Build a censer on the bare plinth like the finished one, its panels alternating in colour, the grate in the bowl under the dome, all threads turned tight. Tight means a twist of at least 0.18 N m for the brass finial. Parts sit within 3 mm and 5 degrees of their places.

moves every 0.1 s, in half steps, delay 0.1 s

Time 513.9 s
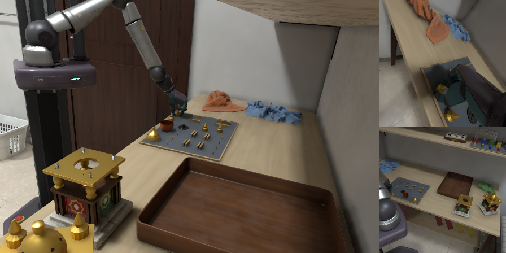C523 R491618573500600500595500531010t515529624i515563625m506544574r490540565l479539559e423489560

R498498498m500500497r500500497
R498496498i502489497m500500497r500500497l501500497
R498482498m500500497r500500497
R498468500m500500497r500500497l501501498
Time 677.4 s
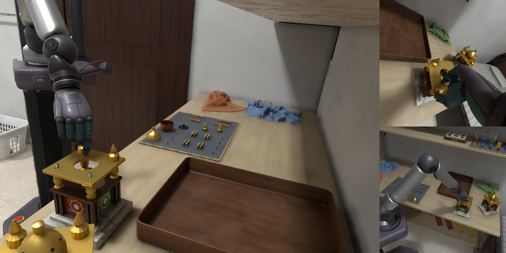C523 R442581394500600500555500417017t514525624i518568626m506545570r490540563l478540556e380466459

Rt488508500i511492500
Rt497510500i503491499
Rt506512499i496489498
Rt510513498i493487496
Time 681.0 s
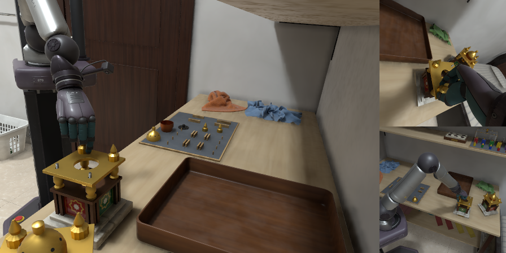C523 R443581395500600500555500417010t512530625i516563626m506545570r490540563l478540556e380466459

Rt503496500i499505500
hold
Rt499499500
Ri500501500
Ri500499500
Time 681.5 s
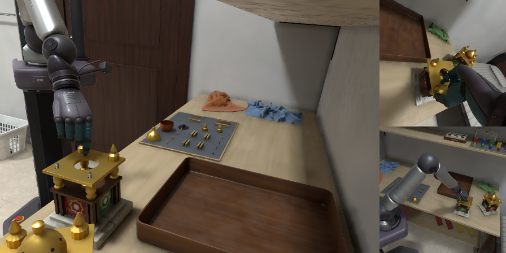C523 R442581394500600500555500416016t517525625i515568626m506545570r490540563l478540556e380466459

Rt499500500i500500499m500500502r500500502l500500501
Rt499500500l501498503
Rt499502500i500498500m500499504r500500503l501499503
Rt499506500i500497501l501499503
hold
Rt499505500i500494500l500500501
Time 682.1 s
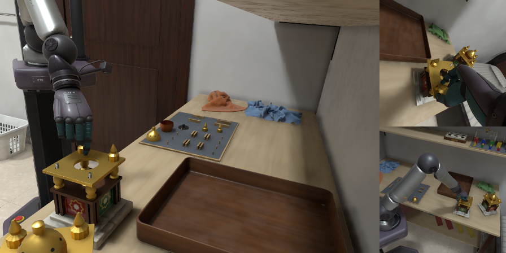C523 R442581394500600500555500416012t515528625i515566626m507544574r490540566l479539559e380466459

Rt500500499i501493500
Rt500503499i500495499
Rt501508498i501492498m500500499r500500499l500500499
R498500502t501514497i501489496m500500497r500500497l500500497
Rt501514496i502488496l501500497
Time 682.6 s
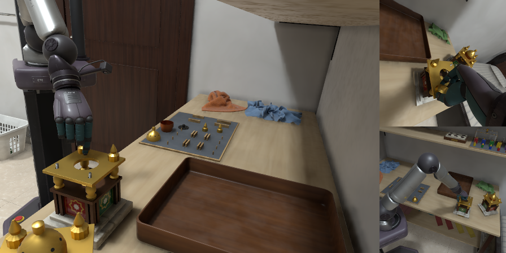C523 R442581394500600500555500416009t515530625i515564626m507544573r490540565l479539559e380466459

Rm500500497r500500497
Rm500500497r500500497l501501497
Rm500500497
Rm500500497r500500497
Rm500500497r500500497l500500498
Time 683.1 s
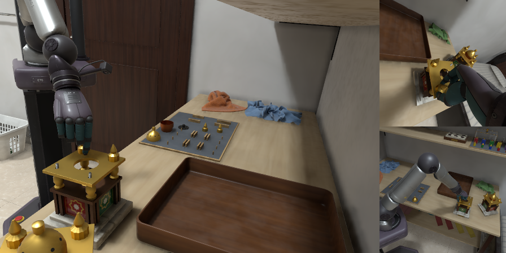C523 R442581394500600500555500416009t515530624i515564626m507544569r491540561l479540555e380466459

hold
Rt502512497m500500497r500501497l500500498
hold
Rm500500497l500501499
hold
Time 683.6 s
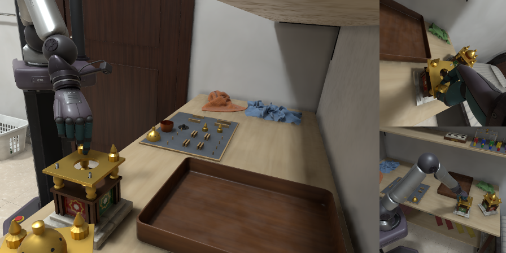C523 R442581394500600500555500416009t515530624i515564626m507544565r491540557l479540552e380466459

Rm500501498r499501499l500501499
hold
hold
Rr500502499l500501499
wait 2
Rt501510497i502490497m500500501r500499501l500500501
Rt500499500i500501500m500500502r500499502l500499502
Rt499495500i500505500m500500503r500499503
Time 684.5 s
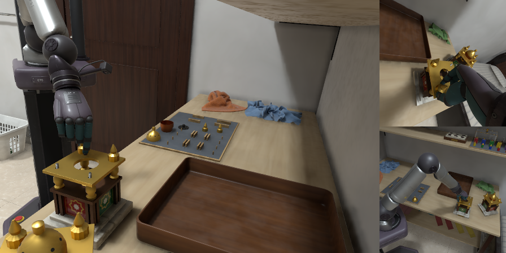C523 R442581394500600500555500416010t515530624i516564626m507545563r490542557l478542551e380466459

Rt496496500i504504500l501499502
Rt490500500i510500500m500500502r500499502
Rt486505500i513495500m500499502l501500502
Rt487507500i511493500r500500502
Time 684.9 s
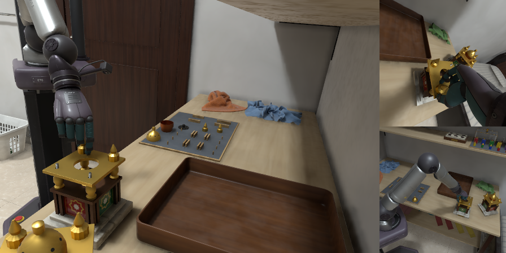C523 R442581394500600500555500416014t508527624i522567626m507545566r490541559l479541553e380466459

Rt495508500i505492500m500500502
Rt504511499i498490498
Rt510513499i494487497l500500501
Rt512508499i494491497
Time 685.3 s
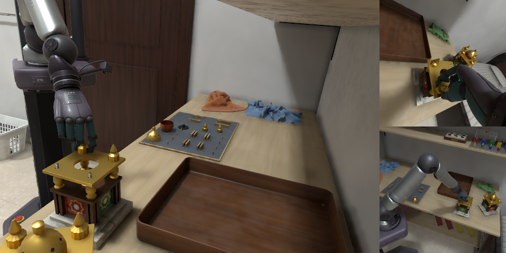C523 R442581394500600500555500416000t501536624i529557625m507545568r490541561l479541555e380466459

Rr500499501
Rt511507499i495492497m500500501
Rt512508498i495492496
Rt513508498i494492496
Rt514508497i493492496
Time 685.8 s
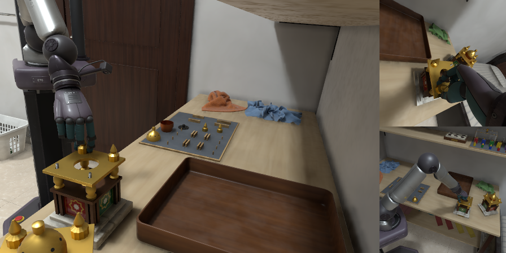C523 R442581394500600500555500416001t502535624i526558626m507545569r490541562l478541555e380466459

Rt515509497i493492496
Rt516510498i494491497
Rt517511498
Rt514498502i496503501
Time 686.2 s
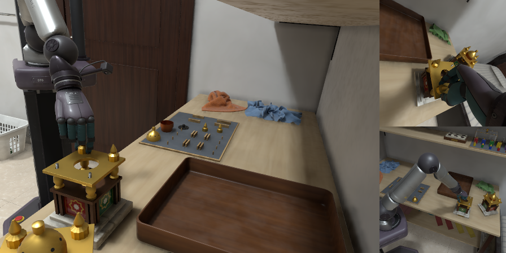C523 R443582395501600500556500417006t502532623i518561625m507545569r490541562l478541555e380467459

Rt514495501i497505500
Rt513495501i497507500
Rt503497499i501503499
Rt493499500i507501500
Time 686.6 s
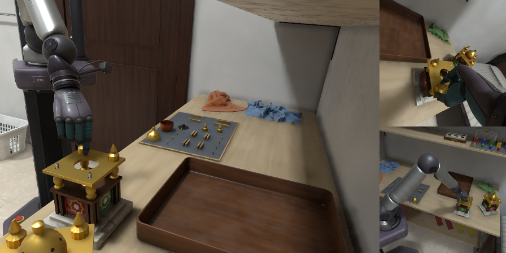C523 R442581394500600500555500416014t515527624i515567626m507545569r490541562l478541555e380466459

Rt487503500i513497500
Rt485507500i514493500
Rt491508500i509492500
Rt500510500i501491499
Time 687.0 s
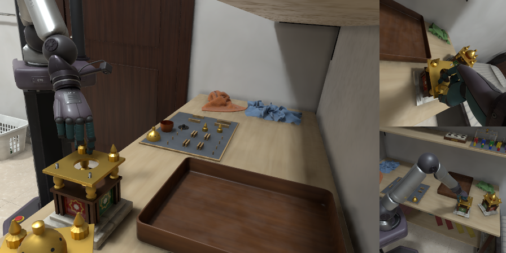C523 R442581394500600500555500416009t501530624i529563626m507545569r490541562l478541555e380466459

Rt507512499i494488497
Rt510512498i493487496
Rt511508499i495491497r500500501
Ri495492497
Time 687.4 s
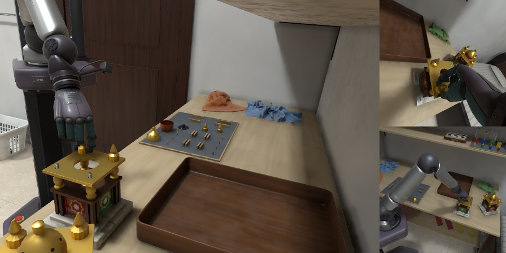C523 R442581394500600500555500416001t502535624i527558626m507545569r490540562l478541555e380466459

Rt511508499
Rt512508498i494492497
Rt513508497i494492496
Rt515509497i494492496
Rt516510497i494491496
hold
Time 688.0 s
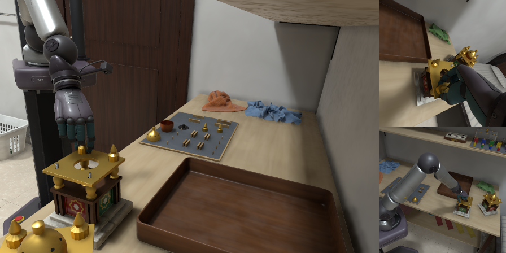C523 R443582395500600500555500417004t503533623i522560625m507545569r490540562l478541555e380467459

Rt516511497
Rt513508499i498492498
Rt514500501i498501500
Rt514494501i497507500
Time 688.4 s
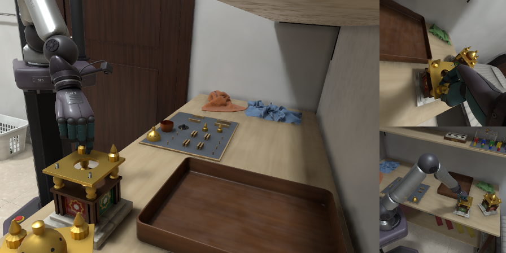C523 R443582395501600500556500417008t504530623i517562626m507545569r490540562l478541555e380467459

hold
Rt504497500
Rt500498500
hold
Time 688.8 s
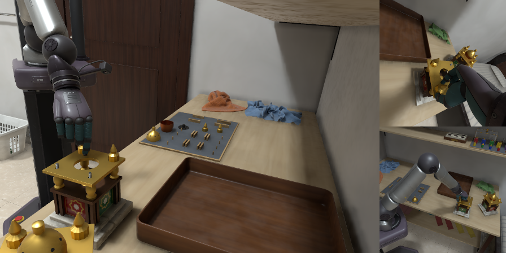C523 R442581394500600500555500416016t516526624i515568625m507545569r490540562l478541555e380466459

hold
Rm500500502r500500501
Rt499500500m499499504r500500502l500498503
hold
R498490502m499499504r500500502
R498472502m500500502r500500502l500500502
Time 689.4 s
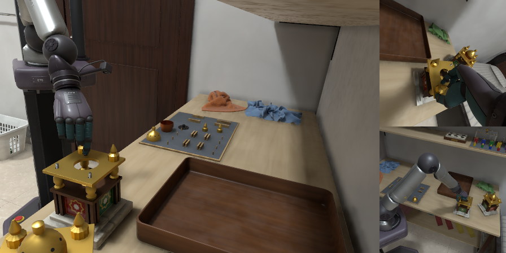C523 R442581394500600500555500416016t515525624i515569625m506544572r490540564l478539558e380466459

R501446506
R507422519500498500500
R518418540500492500500t500499500i500501500
R535442572500482500500
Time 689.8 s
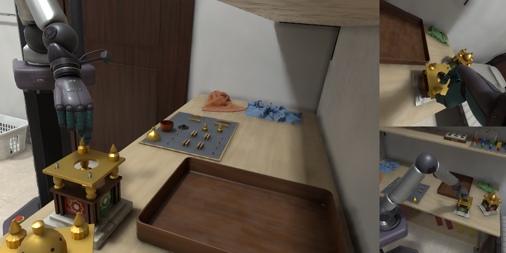C523 R444571397500600500556500417016t515525624i515569626m506544574r490540566l478539560e374462462

R549474598500474500500
R559502615500470500500t500499500e518484530
R564518622500470500500t500499500i500501500
R564526622500470500500
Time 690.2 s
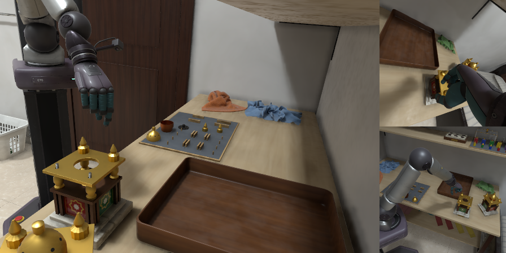C523 R451568411500600500566500425018t515524624i515570626m506544574r490540566l478539560e374459467

R566526622500470500500t500498500i500501500
R568528622502470500500
R570528619502470500500i500501500
R570528619500470500500
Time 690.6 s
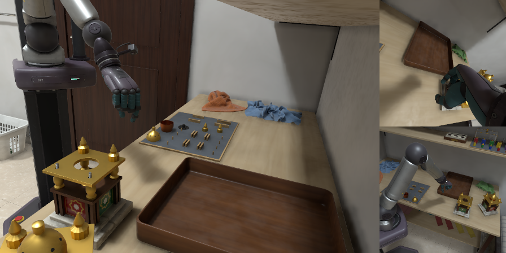C523 R462573431500600500578500437020t515522624i515571626m506544574r490540566l478539560e383458473

R571526617500470500500t500499500i500502500
R574526619500472500500e574508552
R575526616500472500500t500498500e572512550
R575528614500472498500e574516554
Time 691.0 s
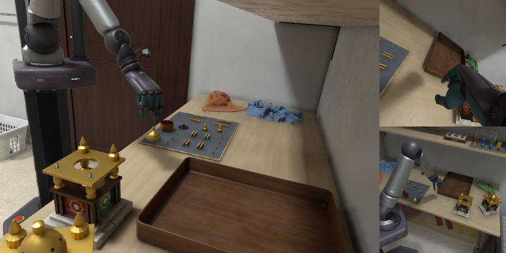C523 R477578453500600500588500453022t515521624i515573626m506544574r490540566l478539560e397459483

R575526614500474500500e573520556
R577526612500478500500e574522562
R579526612500484500500e572526562
R581526612500488498500e567530557
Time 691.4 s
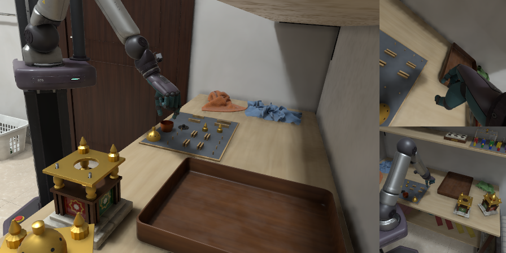C523 R490583471499600500594500465023t515520624i515573626m506544574r490540566l478539560e409462492

R583526611500492498500e563536545
R584524609500492498500e560540536
R584524607500492500500e559544528
R584524607500492500500e558550522
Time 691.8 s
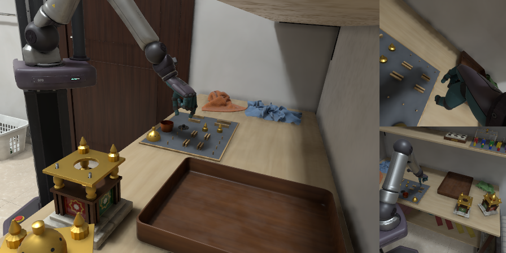C523 R504588489500600500595500470023t515520624i515573626m506544574r490540566l478539560e419468498

R586524607500492500500e557556520
R586524607500492498500e557562520
R588524607500492498500e560568522
R588524605500494498500
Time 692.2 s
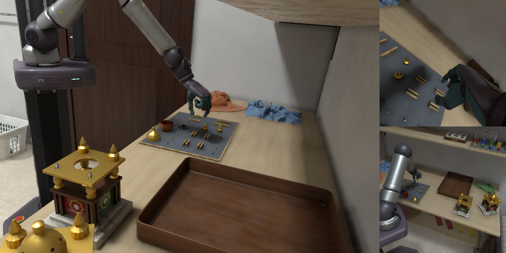C523 R516591505500600500596500474023t515520624i515573626m506544574r490540566l478539560e426475501

R590524604500494500500
R590524604502494500500
R587526597502492498500
R575532584
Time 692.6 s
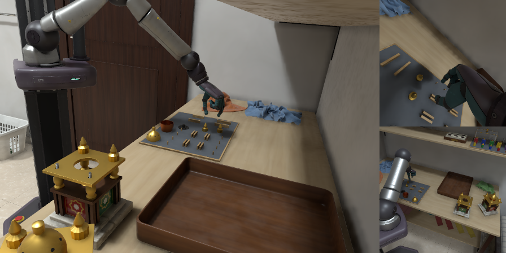C523 R534596524499600500597501478023t515520624i515573626m506544574r490540566l478539560e438491506

R558536564500494498500
R534542542
R515538520
R503526506
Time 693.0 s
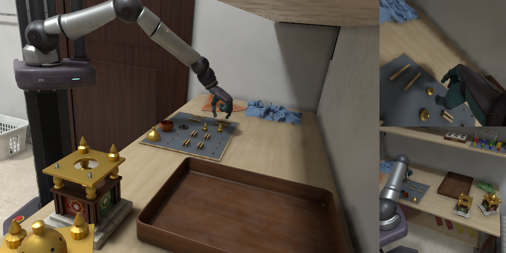C523 R541603532499600500598501480023t515520624i515573626m506544574r490540566l478539560e443502510

hold
R498502500
hold
hold
hold
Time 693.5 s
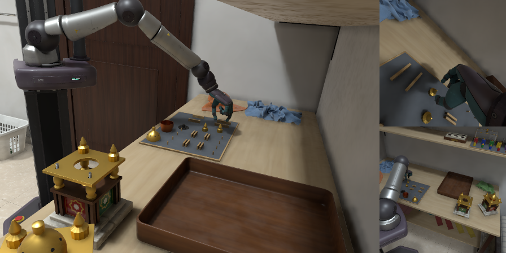C523 R542605532500600500598500480023t515520624i515573626m506544574r490540566l478539560e444504511

hold
hold
hold
hold
R496498499
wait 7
R498508500
R498522500
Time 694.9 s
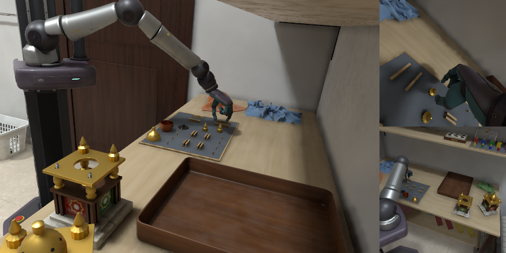C523 R542605532500600500598500480023t515520624i515573626m506544574r490540566l478539560e444504511

R498532500
R496536503
R496538501
R496540501e509532507
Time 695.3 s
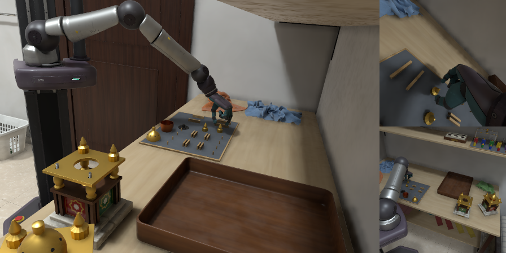C523 R541611532500600500598500480023t515520624i515573626m506544574r490540566l478539560e445507512

R498536500e509532505
R498534500e508532503
R498522500e507524503
Re504516499
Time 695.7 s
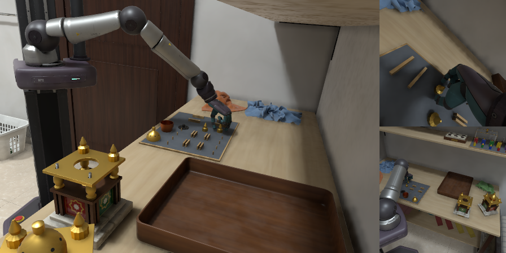C523 R542617532500600500598500480023t515520624i515573626m506544574r490540566l478539560e446511513

hold
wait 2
R496498501
Rt500505500i500494500
hold
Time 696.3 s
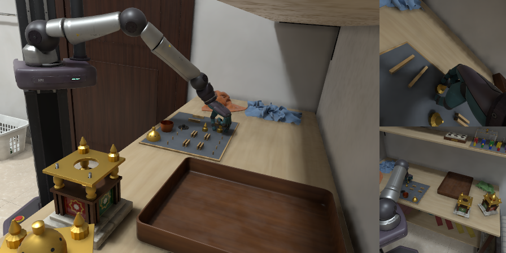C523 R541618532500600500598500480023t515520624i515573626m506544574r490540566l478539560e446512513

Ri500494500
Rt500504500i500494499
Ri500494500
Rt500503500i500495500
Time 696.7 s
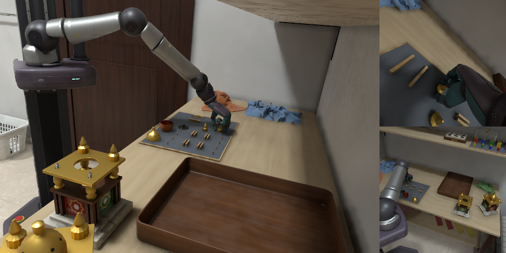C523 R541618532500600500598500480013t515526624i515565625m506544574r490540566l478539560e446512513

Rt500504500i500498500
Rt500503500i500497499
Rt501507498i501493497m500500498r500500498l501500498
Rt501511497i502489496m500500497r500500497
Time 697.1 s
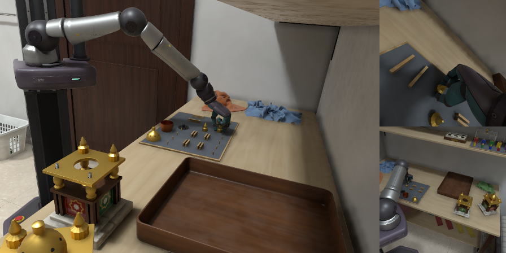C523 R541618532500600500598500480011t515527624i515563625m506544574r490540566l478539559e446512513

Rm500500497l501500497
Rt501511497i501490497m500500497r500500497
R498488500m500500497r500500497l501500498
R498474500m500500497l500500498
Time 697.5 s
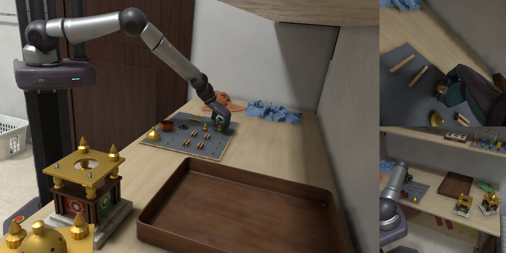C523 R541618532500600500598500480010t515528624i515562625m506544570r491540562l479539556e446512513

R498460500m500500497r499500497l500500498
R496454501
R496462501m500500497r500500497l500501498
R498474500
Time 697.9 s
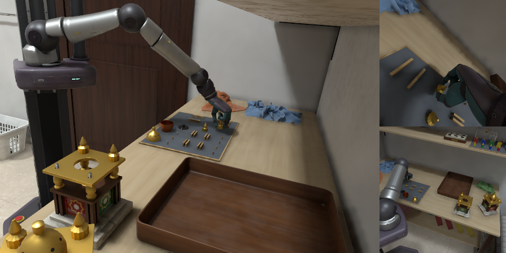C523 R542611532500600500598500480010t515528624i515562625m506544567r490540559l479540554e445508512

hold
Rm500500497r500501498l500501498
hold
hold
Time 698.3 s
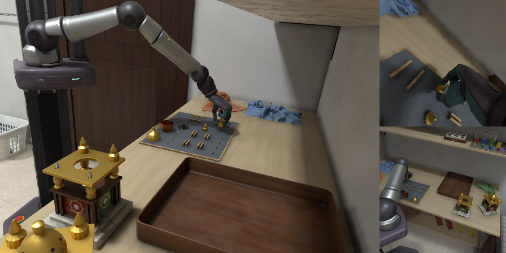C523 R542610532500600500598500480010t515528624i515562625m507544563r490541557l478541552e445507511

R493476497500502500500m500501499r499502499l500501499
R490456489
R476436461500506500500
R460428433500510500500
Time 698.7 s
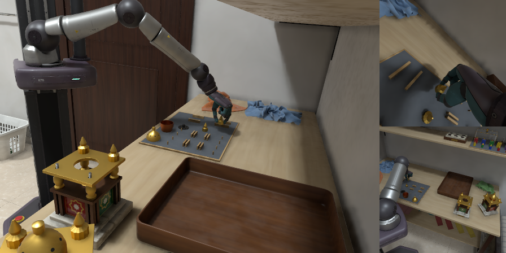C523 R541606531500600500598500479010t515528624i515562625m507545562r490542556l478542551e444505511

R448424406500514500500
R442424395500516500500e452414448
R438426390500516500500e448420447
R438428390500516500500e444424447
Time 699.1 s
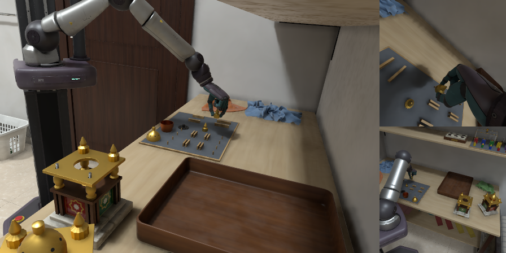C523 R533594516500600500596500472010t515528624i515562625m507545562r490543556l478542551e438491505

R437430388500516500500e442430450
R437432386500516500500e440436450
R435436386500518502500e438442450
R435440384500518502500e439448452
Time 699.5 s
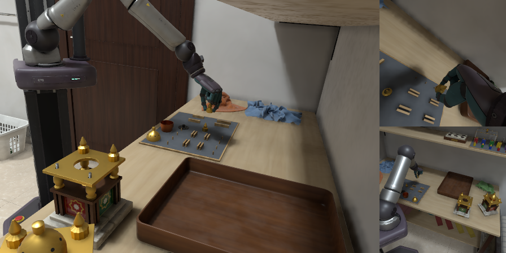C523 R522582495501600500592499462010t515528624i515562625m507545562r490543556l478542551e425476494

R435444384500518500500e437454453
R434446380500516500500
R434450380500516500500
R434452378500516500500
